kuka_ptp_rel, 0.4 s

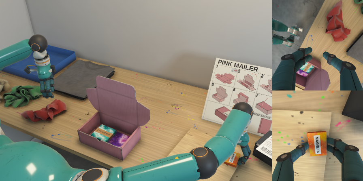R joints 112 84 -82 54 102 -90 88, 586 -544 26, -1 0 -100, -5 -100 0, 46, tips 0 -32 146, 12 32 147, -12 31 147. L joints 133 83 -61 110 119 -111 -88, 430 236 217, 0 0 -100, 88 47 0, 29, tips 0 23 145, 12 -23 147, -12 -23 147. Torso joints 313. Base. Camera -320 -630 954, 71 41 -57, 47 -88 -4

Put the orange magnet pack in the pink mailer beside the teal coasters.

R: PTP_REL {A1 0.01, A2 0.03, A3 0.00, A4 0.07, A5 -0.01, A6 0.00, A7 0.04}
R: GRIP(27.7)
R: SET_thumb({thumb_x 0.0, thumb_y 15.9, thumb_z -5.3})
R: SET_index({index_x 0.0, index_y -16.0, index_z -4.2})
R: SET_middle({middle_x 0.0, middle_y -14.4, middle_z -4.5})
